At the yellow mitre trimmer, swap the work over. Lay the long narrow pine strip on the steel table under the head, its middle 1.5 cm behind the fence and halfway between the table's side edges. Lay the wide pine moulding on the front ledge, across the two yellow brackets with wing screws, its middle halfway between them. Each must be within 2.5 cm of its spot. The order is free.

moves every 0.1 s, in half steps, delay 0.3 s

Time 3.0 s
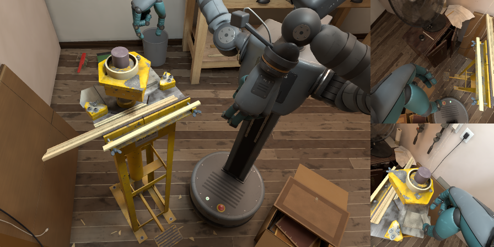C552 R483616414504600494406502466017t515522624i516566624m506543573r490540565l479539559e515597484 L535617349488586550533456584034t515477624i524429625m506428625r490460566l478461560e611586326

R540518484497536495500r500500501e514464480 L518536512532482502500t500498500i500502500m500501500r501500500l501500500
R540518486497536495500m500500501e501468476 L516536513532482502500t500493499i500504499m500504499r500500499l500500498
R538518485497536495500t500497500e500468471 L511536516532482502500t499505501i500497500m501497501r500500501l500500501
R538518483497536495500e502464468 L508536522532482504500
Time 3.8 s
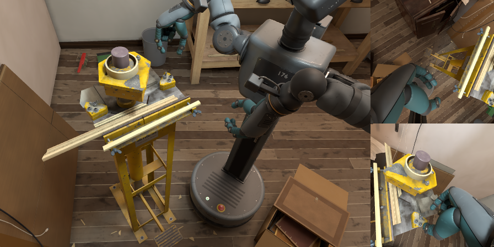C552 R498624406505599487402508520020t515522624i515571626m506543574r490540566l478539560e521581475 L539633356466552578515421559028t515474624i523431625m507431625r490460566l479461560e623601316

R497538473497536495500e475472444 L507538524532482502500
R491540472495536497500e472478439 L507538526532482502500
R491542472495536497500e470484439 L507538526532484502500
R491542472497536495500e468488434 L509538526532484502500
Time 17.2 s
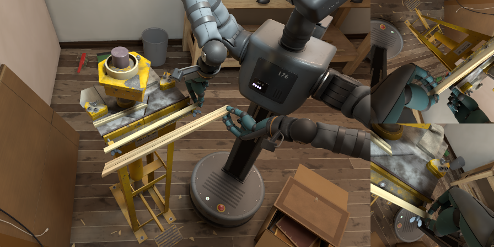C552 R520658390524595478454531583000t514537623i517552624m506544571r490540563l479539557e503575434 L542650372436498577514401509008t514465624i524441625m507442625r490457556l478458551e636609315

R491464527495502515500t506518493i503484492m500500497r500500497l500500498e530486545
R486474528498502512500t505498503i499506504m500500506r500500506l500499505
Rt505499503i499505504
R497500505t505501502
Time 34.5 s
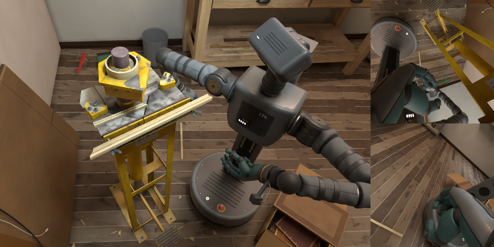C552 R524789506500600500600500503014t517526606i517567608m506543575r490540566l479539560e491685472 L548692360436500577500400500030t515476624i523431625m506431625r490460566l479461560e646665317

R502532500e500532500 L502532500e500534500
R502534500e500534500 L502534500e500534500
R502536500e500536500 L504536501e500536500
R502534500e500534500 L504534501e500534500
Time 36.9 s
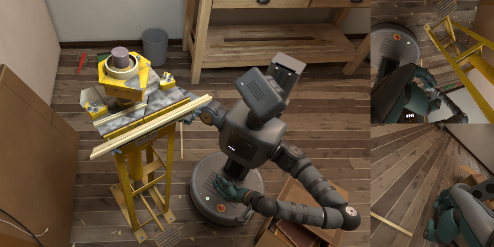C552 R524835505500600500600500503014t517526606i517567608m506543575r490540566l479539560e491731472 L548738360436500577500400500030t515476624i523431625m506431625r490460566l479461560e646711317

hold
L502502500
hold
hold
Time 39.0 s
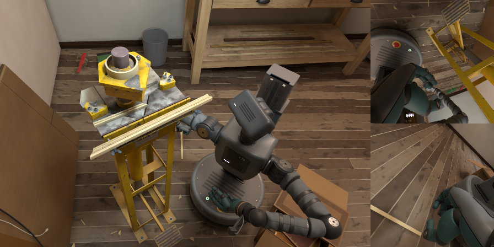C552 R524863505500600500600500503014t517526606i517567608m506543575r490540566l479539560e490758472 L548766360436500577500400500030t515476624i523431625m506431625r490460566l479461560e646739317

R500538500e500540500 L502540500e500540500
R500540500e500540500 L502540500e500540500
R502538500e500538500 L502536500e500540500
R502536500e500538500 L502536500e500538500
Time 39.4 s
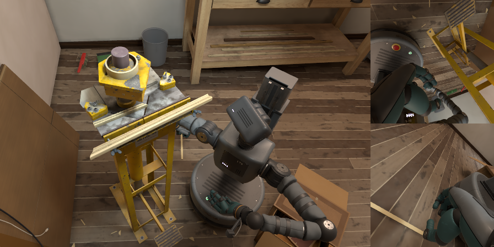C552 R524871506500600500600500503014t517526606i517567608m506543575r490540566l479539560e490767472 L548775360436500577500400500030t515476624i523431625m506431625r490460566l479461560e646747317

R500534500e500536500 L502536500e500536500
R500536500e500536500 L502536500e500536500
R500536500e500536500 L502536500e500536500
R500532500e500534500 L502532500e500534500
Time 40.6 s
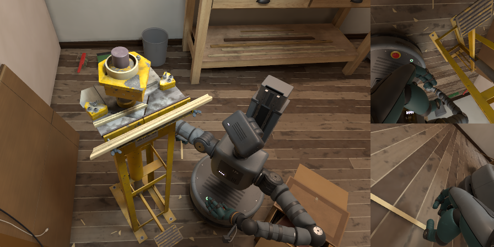C552 R524888506500600500600500503014t517526606i517567608m506543575r490540566l479539560e491783473 L548791360436500577500400500030t515476624i523431625m506431625r490460566l479461560e646764317

R500528498
R500546498
R500560498
R500566498498502502500
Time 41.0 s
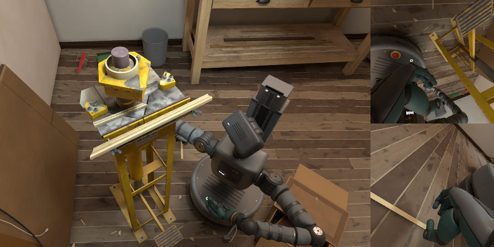C552 R524892505500600500600500503014t517526606i517567608m506543575r490540566l479539560e490786472 L548792360436500577500400500030t515476624i523431625m506431625r490460566l479461560e646764317

R500564498
R500552498
R500536500
R500516502
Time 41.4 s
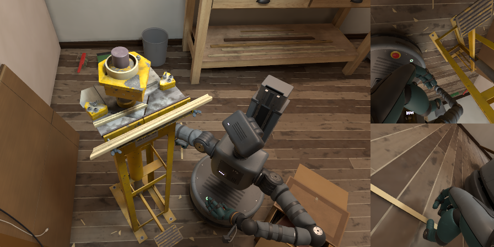C552 R524905505500600499600500502014t517526606i517567608m506543575r490540566l479539560e493801470 L548792360436500577500400500030t515476624i523431625m506431625r490460566l479461560e646764317

hold
hold
R500500500
hold
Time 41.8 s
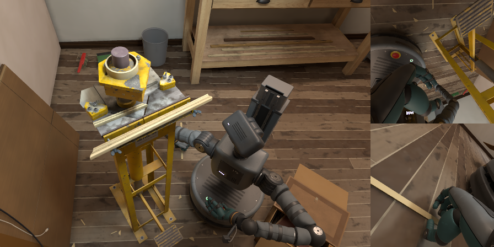C552 R524910505500600499600500502014t517526606i517567608m506543575r490540566l479539560e495806469 L548792360436500577500400500030t515476624i523431625m506431625r490460566l479461560e646764317

R500502500
R500506500502498500500
R502510500
R500512500
R500512500
R500510500
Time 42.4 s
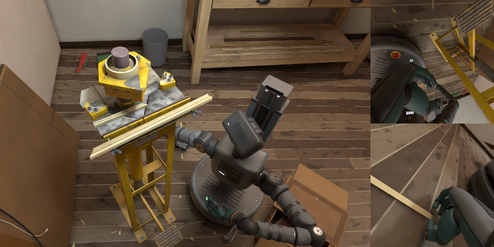C552 R524911505500600500600500503014t517526606i517567608m506543575r490540566l479539560e495807469 L548792360436500577500400500030t515476624i523431625m506431625r490460566l479461560e646764317

R502508500
R500510500
R500510500
R500510500
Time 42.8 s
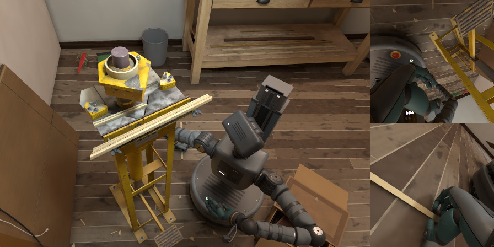C552 R524914505500600500600500503014t517526606i517567608m506543575r490540566l479539560e497810468 L548792360436500577500400500030t515476624i523431625m506431625r490460566l479461560e646764317

R500508500
R500506500
R500506500
R500508500
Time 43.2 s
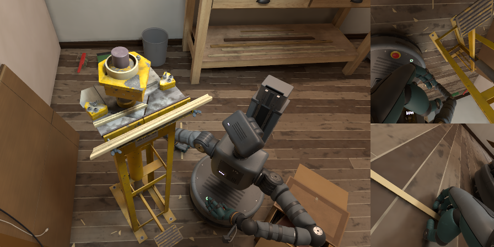C552 R524916505500600500600500503014t517526606i517567608m506543575r490540566l479539560e498812468 L548792360436500577500400500030t515476624i523431625m506431625r490460566l479461560e646764317

R500500500
hold
hold
Ri499501501
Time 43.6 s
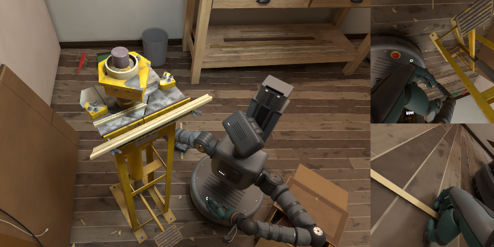C552 R524916505500600500600500503014t517526606i517567607m506543575r490540566l479539560e498812468 L548792360436500577500400500030t515476624i523431625m506431625r490460566l479461560e646764317

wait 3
Rt500505500i500496501
R500500500500500498500
R498502500501500496500i500495500
Ri501495500
R498502500t501501500i501495500
Rt501501500i501495500
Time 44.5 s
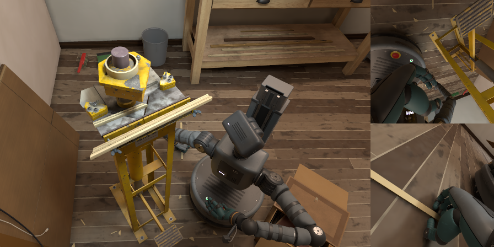C552 R524916505501600501600499503009t517530606i517565608m506543575r490540566l479539560e498813468 L548792360436500577500400500030t515476624i523431625m506431625r490460566l479461560e646764317

Rt500502500i500495500
Rt500503500i500495500
Rt500504500i500495500
Rt500500499i500499499m500500499
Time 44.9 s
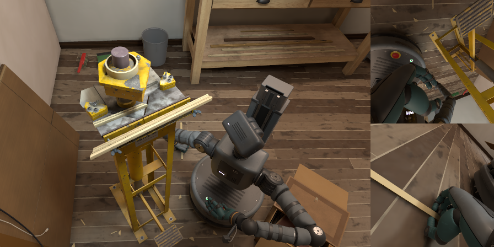C552 R524916505502600501600498503005t518532606i519560608m506543575r490540566l479539560e498813468 L548792360436500577500400500030t515476624i523431625m506431625r490460566l479461560e646764317

Rt501502498i501497498m500500498r500501498l500500498
Rt501504497i501495497m500500497r500500497
Rm500500497l501500497
Rt500504499m500500497r500500497
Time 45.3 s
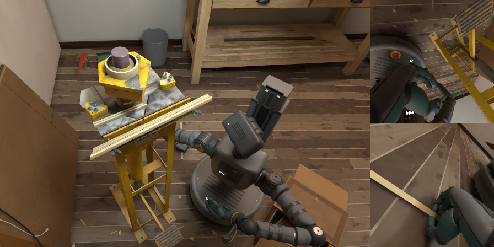C552 R524916505502600501600498503003t518533606i518558607m506543574r490540566l479539559e498813468 L548792360436500577500400500030t515476624i523431625m506431625r490460566l479461560e646764317

Rt500504499i501494498m500500497r500500497l501501497
R500498500m500500497
R500496500m500500497r500500497l500500498
R500492500m500500497r500500497l500500498
R500488500
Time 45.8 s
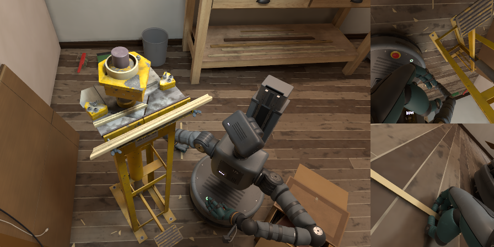C552 R524916505502600501600498503002t518534606i519558607m506543569r491540562l479540555e498813468 L548792360436500577500400500030t515476624i523431625m506431625r490460566l479461560e646764317

R500484500m500500497r499501497l500501498
R500482500
R500482500
R500482502m500501498r500501499l500501499
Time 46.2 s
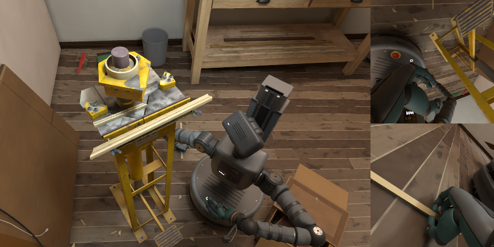C552 R524914505502600501600498503002t518534606i519558608m506543566r491540559l479540553e497810468 L548792360436500577500400500030t515476624i523431625m506431625r490460566l479461560e646764317

R500486500
hold
Rr500501499
hold
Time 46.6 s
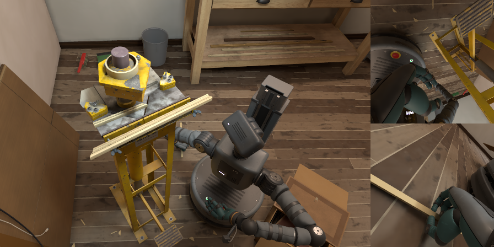C552 R524910505502600501600498503002t518534606i519558608m506544563r490541557l478541552e495806469 L548792360436500577500400500030t515476624i523431625m506431625r490460566l479461560e646764317

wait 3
R500500502
hold
hold
R500502500
R500510500
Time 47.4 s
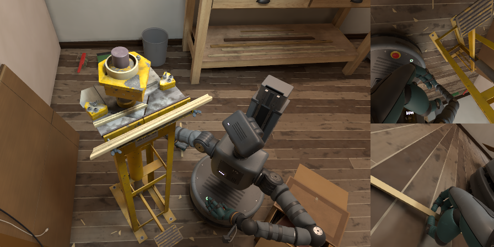C552 R524910505502600501600498503002t518534606i519558608m506544563r490542556l478542551e495807469 L548792360436500577500400500030t515476624i523431625m506431625r490460566l479461560e646764317

R500518500
R500520500
R500516500
R500514500
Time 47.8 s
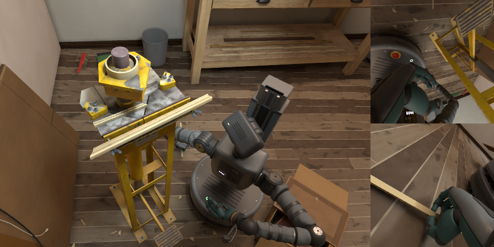C552 R524912505502600501600498503002t518534606i519558608m506544563r490542556l478542551e496809468 L548792360436500577500400500030t515476624i523431625m506431625r490460566l479461560e646764317

R500512500
R500506500
R500502500
hold
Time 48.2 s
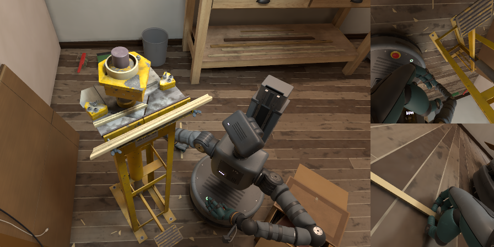C552 R524916505502600501600498503002t518534606i519558608m506544563r490542556l478542551e498812468 L548792360436500577500400500030t515476624i523431625m506431625r490460566l479461560e646764317

R500500500
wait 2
Rt500502499i500497499
Rt500501500i500499500
Rt500499500i500501500
Rt500498500i500502500
Rt500497500i500503500
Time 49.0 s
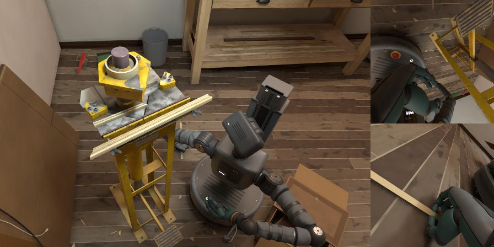C552 R524916505502600501600498503002t518534606i518558608m506544563r490542556l478542551e499813468 L548792360436500577500400500030t515476624i523431625m506431625r490460566l479461560e646764317

Rt500497500i500503500
Rt500493501i499508500m500499504r500499504l500499501
Rt500495500i499509499m500499507l500498505
Rt499496501m500498507r500499507l500499504
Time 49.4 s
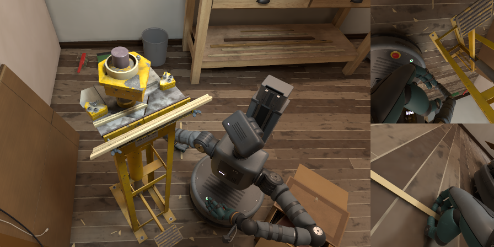C552 R524916505502600501600498503006t518531606i518560608m506544563r490542556l478542551e498813468 L548792360436500577500400500030t515476624i523431625m506431625r490460566l479461560e646764317

Rt499498500i499501500m500500506r500499505l500499503
R500494500m500500505r500499504l501499503
R500486500r500500502
R500474500500500502500t500501500i500499500r500500502l501499503
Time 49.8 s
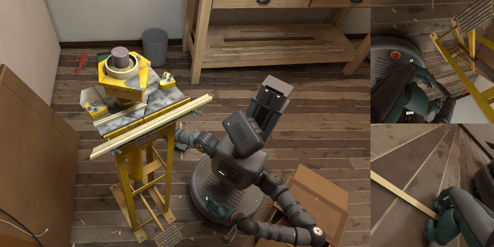C552 R524916505502600501600498503015t518526607i517569607m506543570r490541562l478540555e499813468 L548792360436500577500400500030t515476624i523431625m506431625r490460566l479461560e646764317

R500462502t500502500
R500462500498500502500
R500468500498500502500l500501501
R500480500500500502500
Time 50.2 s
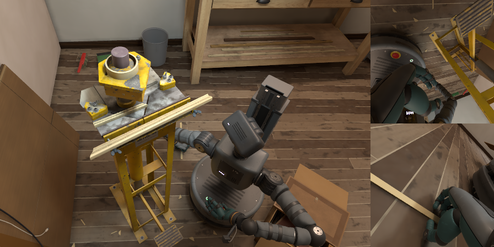C552 R524912505501600501600499503014t517526607i517567608m506543574r490540565l479539558e495807469 L548792360436500577500400500030t515476624i523431625m506431625r490460566l479461560e646764317

hold
hold
R500500500
hold
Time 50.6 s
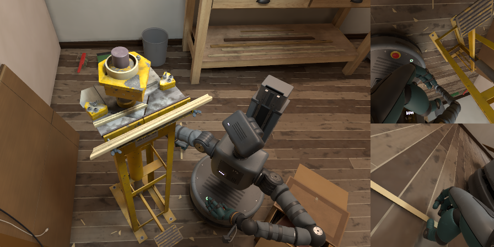C552 R524906505500600500600500503013t517527607i517567608m506543574r490540566l479539559e493802470 L548792360436500577500400500030t515476624i523431625m506431625r490460566l479461560e646764317

Rt500499501i500501502m500501501
Rt501494509i499508511m500501512
Rt500480517i501522517m499515535
Rt499468516i505533514m499537547
Rt500469508i504527506m500558538
Rt498479500i506516499m501545518
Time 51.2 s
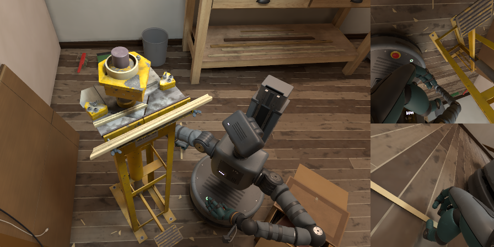C552 R524906505500600500600500503024t518521616i516576619m506544587r490540566l479539560e493802470 L548792360436500577500400500030t515476624i523431625m506431625r490460566l479461560e646764317

Rt498490498m501527503
Rm501512500
hold
Rt500510501i501498500m500493500
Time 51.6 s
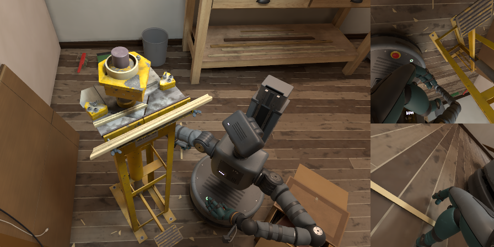C552 R524906505500600500600500503096t516490623i523602625m506599625r490540566l479539560e493802470 L548792360436500577500400500030t515476624i523431625m506431625r490460566l479461560e646764317

Rt500516502i500492500m500489500
R500500500t500515501i500492499m500489499
Rt500512500m500490500
Rt500511500i500494499m500488500
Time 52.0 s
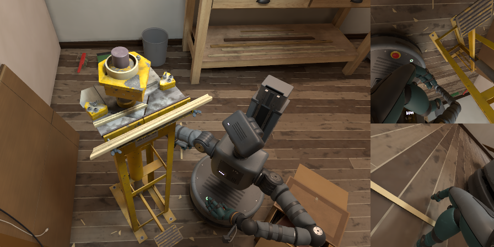C552 R524906505500600500600500503086t515496624i524597627m506598626r490540566l479539560e493802470 L548792360436500577500400500030t515476624i523431625m506431625r490460566l479461560e646764317

Rt500512500i500490500m500488500
Rt500512500i500488500m500488500
Rt500510500i500489500m500488500
Rt500509500i500488500m500488500
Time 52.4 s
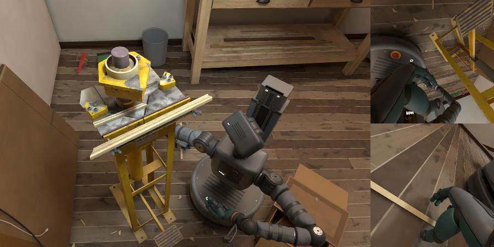C552 R524906505500600500600500503060t515511625i523588626m506584625r490540566l479539560e493802470 L548792360436500577500400500030t515476624i523431625m506431625r490460566l479461560e646764317

Rt500509500i500488500m500488500
Rt500508500i500488500m500495500
Rt500504500i500494500m500495500
Rt500500499i500499500m500499500
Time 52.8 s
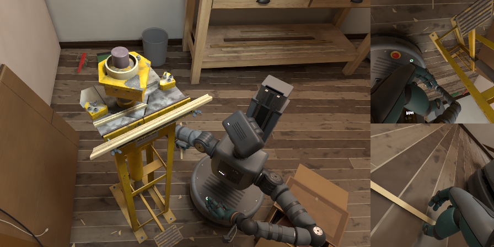C552 R524906505500600500600500503033t515523625i523572626m506570625r490540566l479539560e493802470 L548792360436500577500400500030t515476624i523431625m506431625r490460566l479461560e646764317

Rt500505499i500498499m500495499r500500499l500500499
R500500500t500501500i500498500m500499500r500500501l500499500
Rt500502500i500498500m500499500r499500500
R500502500t501506499i500496500m500497499r500501498l500500499
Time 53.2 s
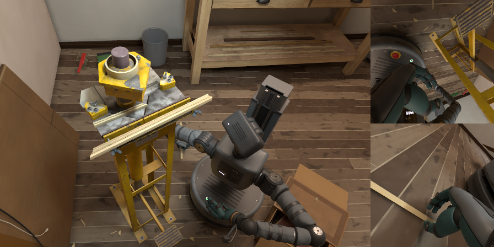C552 R524906505500600500600500503024t515527624i523567625m506566625r490540566l479539559e493802470 L548792360436500577500400500030t515476624i523431625m506431625r490460566l479461560e646764317

Rt500500501i501500500m500501500r500501500l500501500
R500502500t500499500i500501500m500501500r500500501
R500502500i500502500l500500501
R500502500
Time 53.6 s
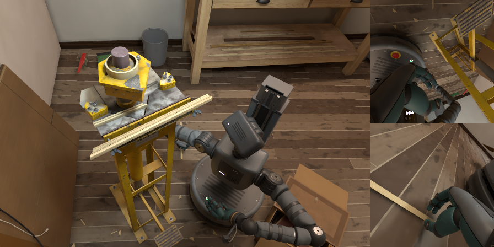C552 R524907505500600500600500503016t516532624i524563625m506563625r490541564l479539559e494802470 L548792360436500577500400500030t515476624i523431625m506431625r490460566l479461560e646764317

R500502500
R500504500
hold
R500502502
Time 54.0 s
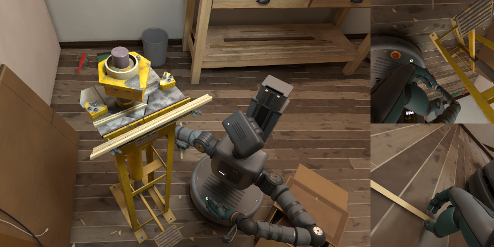C552 R524907505500600500600500503021t515529624i524565625m506565625r490540566l478539560e494803470 L548792360436500577500400500030t515476624i523431625m506431625r490460566l479461560e646764317

R500502502
R500504500
hold
R500502500
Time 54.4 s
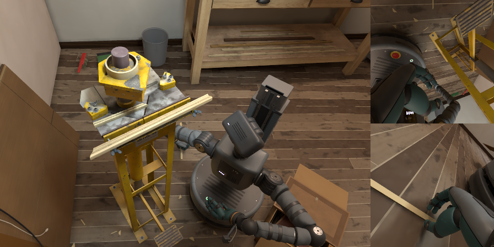C552 R524908506500600500600500503021t515529624i524565625m506565625r490540566l478539560e494804470 L548792360436500577500400500030t515476624i523431625m506431625r490460566l479461560e646764317

hold
hold
hold
R500502500
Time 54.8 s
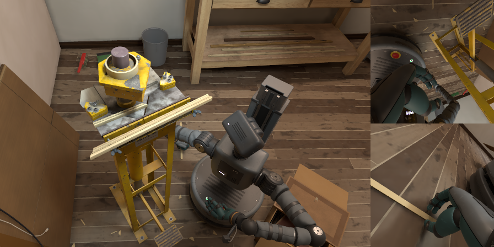C552 R524909505500600500600500503021t515529624i524565625m506565625r490540566l478539560e494804470 L548792360436500577500400500030t515476624i523431625m506431625r490460566l479461560e646764317

hold
R500500500
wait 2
R500500500
R498504502500502498500
R498508502
R500510500
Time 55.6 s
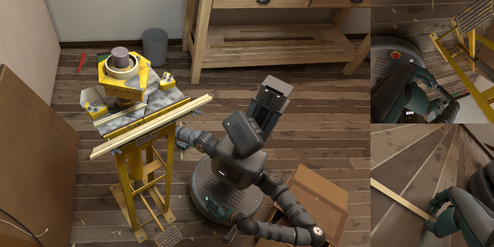C552 R524909506500600500600500503021t515529624i524565625m506565625r490540566l478539560e495804470 L548792360436500577500400500030t515476624i523431625m506431625r490460566l479461560e646764317

R500508500
R500506500
R500506498
R500508500
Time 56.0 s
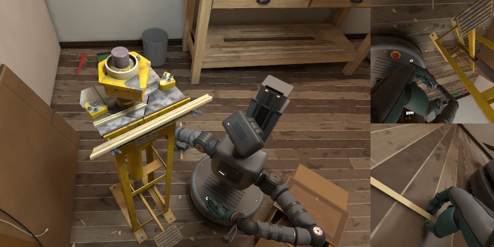C552 R523911506501600500600499502021t515529624i524565625m506565625r490540566l478539560e496807469 L548792360436500577500400500030t515476624i523431625m506431625r490460566l479461560e646764317

R500508500
R500510498
R500500500t501499501
R500500498t502499501
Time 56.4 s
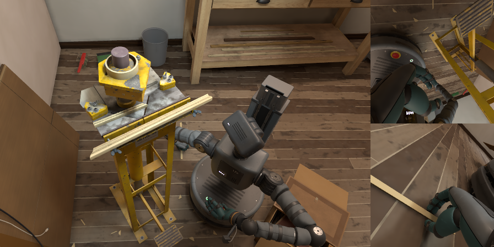C552 R523912506501600500600499503020t514529624i524565625m506565625r490540566l478539560e496808469 L548792360436500577500400500030t515476624i523431625m506431625r490460566l479461560e646764317

hold
hold
hold
hold
R500494498
